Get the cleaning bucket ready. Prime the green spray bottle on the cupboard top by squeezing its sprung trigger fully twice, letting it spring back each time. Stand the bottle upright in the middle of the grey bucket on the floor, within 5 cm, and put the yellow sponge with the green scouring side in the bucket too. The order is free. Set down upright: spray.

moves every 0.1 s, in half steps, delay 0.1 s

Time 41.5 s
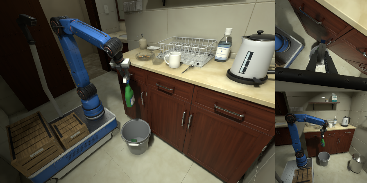C534 R470614466512593534596498472024

R522606470501498504500
R519606473501496504500
R517606476501496502500
R516608478
R515608481499498503500
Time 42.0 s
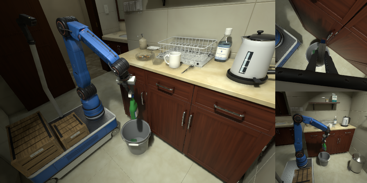C534 R476642459510593535597499474024

R512608484
R505596490501498502500
R501576496
R497542499
hold
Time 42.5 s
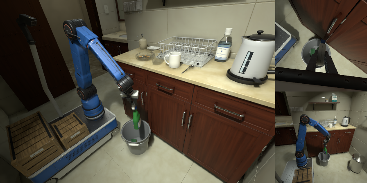C534 R479669455510593535597499475024

hold
hold
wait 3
R500492500
hold
hold
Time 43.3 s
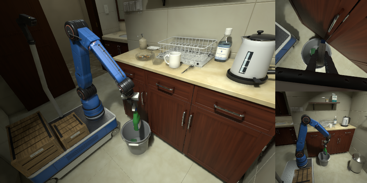C534 R479671456509593535597500475024

hold
R496530501
R494570502
R493602504
R494608502
R494612502
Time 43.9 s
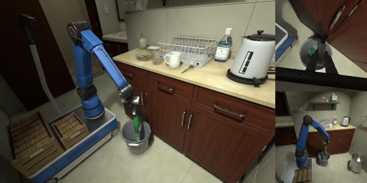C534 R479684456510593534597498475024

R496612499
R496612499
R496614499
R496614501
R496612501
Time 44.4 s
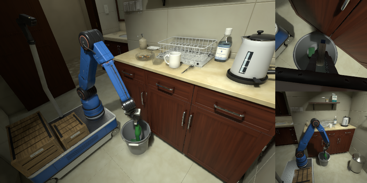C534 R478714456511593534597498475024

R498608501
R497598499
R496576499
R496552499
R498534501
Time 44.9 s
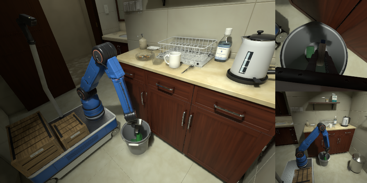C534 R478740456510593534597498475024

R498530501501500502540
R498518501501500502540
R498504501500500500540
R498502501500500500540
R498496501500500500522
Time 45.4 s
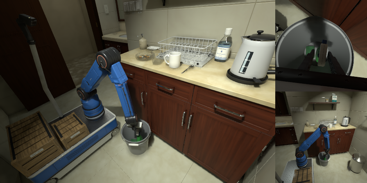C534 R478749456509593535597500475051

hold
hold
R500496500
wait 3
R499466498
R499434498
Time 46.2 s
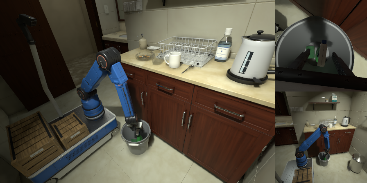C534 R478749456509593535597500475085

R499408496
R499402496500500500540
R501398496500500500540
R501396497500500500540
R503398497500500500540
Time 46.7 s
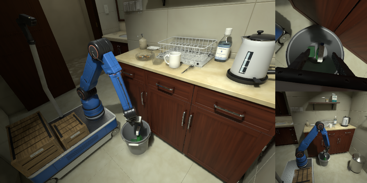C534 R478729455509593534597499475085

R503400497500500500522
R505410496
R504424499
R502452499503498501500
hold
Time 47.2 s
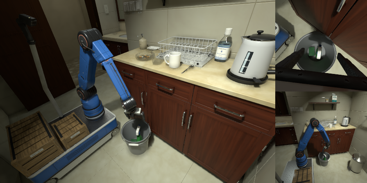C534 R479706454510594534597499475128

hold
hold
hold
hold
hold
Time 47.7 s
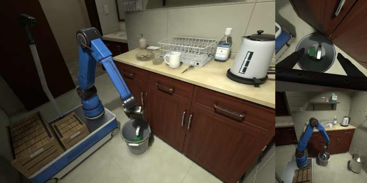C534 R479704455509593535597500476128

hold
hold
hold
hold
hold
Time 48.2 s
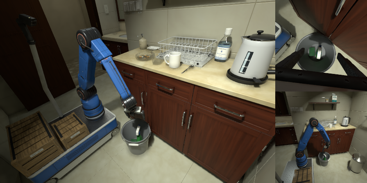C534 R479704455509593535597500476128

done
